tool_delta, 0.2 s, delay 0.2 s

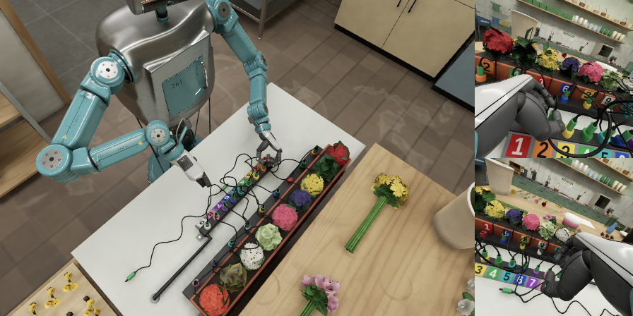R -60 901 438, 33 94 10, 54 -10 -84, 12, tips 18 28 106, 18 66 108, 6 44 74. L 162 1016 548, -32 50 -80, -93 0 38, 4, tips 18 -33 107, 18 -60 108, 7 -44 75. Base. Camera 1945, 5 87 50, 100 -5 0

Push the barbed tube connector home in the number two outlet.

R500500500500500500501t500500500i500500500m500500500 L498501501500500500496t500496500i501508500m500500500 B500500500
